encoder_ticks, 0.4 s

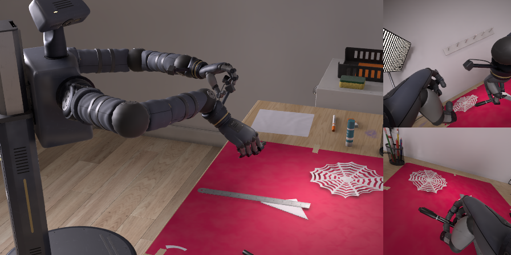R joints -22 102 18 118 53 -72 113, 511 -472 76, 33 9 -94, 44 -90 7, 0, tips 18 34 106, 19 56 108, 6 43 69, -9 40 61, -21 39 55. L joints 83 2 -78 85 -151 20 -119, 536 -287 214, 23 -76 -61, -38 51 -78, 21, tips 17 -22 106, 17 -72 108, 6 -44 75, -10 -40 66, -22 -39 59. Torso joints 480. Camera -291 -1861 885, 36 84 -41, 91 -41 -2
1800,3214,2249,3392,2647,1234,3338,0,18,34,106,19,56,108,6,43,69,-9,40,61,-21,39,55,2991,2073,1161,3014,327,2271,696,21,17,-22,106,17,-72,108,6,-44,75,-10,-40,66,-22,-39,59,480

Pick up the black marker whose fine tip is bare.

2000,3066,2264,3572,2592,1031,3241,0,18,38,104,20,49,105,6,43,64,-10,42,57,-21,41,52,3000,1997,1123,2955,325,2217,688,22,17,-21,107,17,-73,108,6,-44,75,-10,-40,65,-21,-39,59,481
